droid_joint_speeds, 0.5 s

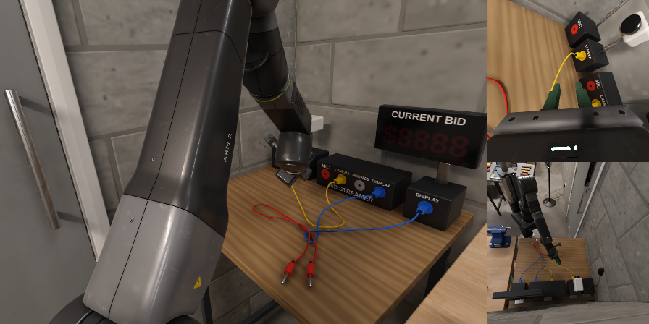R joints 14 41 84 87 12 31, 704 -122 93, 82 0 -57, 46 -59 66, 30. Torso joints 464. Base. Camera -73 -157 420, 91 23 -35, 23 -97 -5

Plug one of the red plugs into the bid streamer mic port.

[0.27, -0.11, 0.02, -1.19, 1.18, -0.54, 0.73, 0.000, 0.000, 0.000, 0.000]
